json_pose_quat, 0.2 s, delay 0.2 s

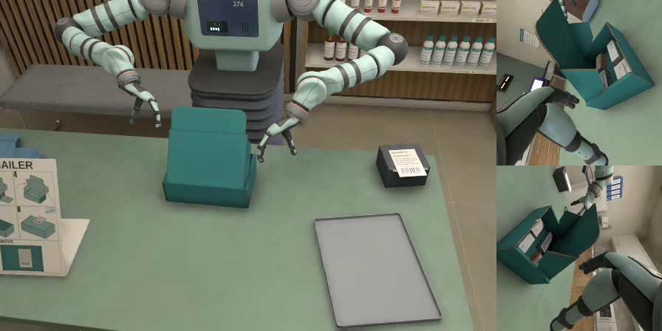R 448 -183 196, 57 1 -82, 30 93 21, 81, tips 13 -11 103, 17 88 105, 3 90 105. L 474 197 138, 34 6 -94, -48 87 -12, 81, tips 12 11 103, 18 -89 104, 4 -90 105. Base. Camera 1439 299 967, -73 -14 -67, -15 99 -4
{"right": {"position": [0.448, -0.183, 0.196], "rotation": [0.296, 0.176, 0.937, 0.058], "gripper": 0.081, "thumb": [0.013, -0.011, 0.103], "index": [0.017, 0.088, 0.105], "middle": [0.003, 0.090, 0.105]}, "left": {"position": [0.474, 0.197, 0.138], "rotation": [0.176, -0.256, 0.950, -0.018], "gripper": 0.081, "thumb": [0.012, 0.011, 0.103], "index": [0.018, -0.089, 0.104], "middle": [0.004, -0.090, 0.105]}, "base": [0.000, 0.000, 0.000]}

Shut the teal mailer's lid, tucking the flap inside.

{"right": {"position": [0.474, -0.175, 0.249], "rotation": [0.135, 0.292, 0.942, 0.097], "index": [0.017, 0.089, 0.104]}, "left": {"position": [0.510, 0.194, 0.148], "rotation": [-0.030, -0.383, 0.923, -0.027], "thumb": [0.013, 0.011, 0.104], "middle": [0.004, -0.089, 0.105]}}
